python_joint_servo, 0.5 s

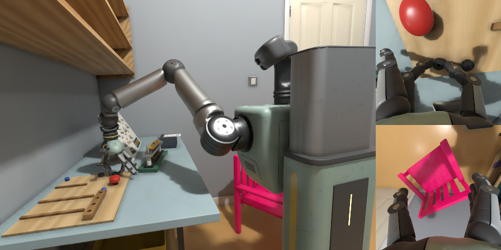R joints -18 141 18 97 -74 46 30, 485 -429 134, 0 0 -100, 0 100 0, 126, tips 0 -75 145, 23 74 147, 0 74 147, -23 74 147. L joints 137 10 106 105 52 38 40, 350 605 28, 0 0 -100, 32 95 0, 20, tips 0 20 145, 23 -92 138, 0 -17 146, -23 -91 138. Torso joints 446. Base. Camera -491 492 338, 95 -26 -15, -27 -96 -6
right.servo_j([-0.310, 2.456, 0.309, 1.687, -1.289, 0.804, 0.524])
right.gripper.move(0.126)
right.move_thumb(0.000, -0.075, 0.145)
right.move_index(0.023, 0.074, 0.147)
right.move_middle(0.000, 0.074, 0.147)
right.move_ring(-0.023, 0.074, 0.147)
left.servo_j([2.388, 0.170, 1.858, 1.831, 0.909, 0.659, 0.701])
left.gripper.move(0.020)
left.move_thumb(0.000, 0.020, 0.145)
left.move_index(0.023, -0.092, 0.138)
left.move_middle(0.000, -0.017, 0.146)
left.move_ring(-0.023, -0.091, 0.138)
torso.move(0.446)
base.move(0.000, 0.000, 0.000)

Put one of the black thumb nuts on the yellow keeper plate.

left.servo_j([2.503, 0.099, 1.825, 1.776, 0.968, 0.824, 0.794])
left.gripper.move(0.005)
left.move_thumb(0.000, 0.016, 0.143)
left.move_index(0.023, -0.094, 0.136)
left.move_middle(0.000, -0.010, 0.144)
left.move_ring(-0.023, -0.088, 0.140)
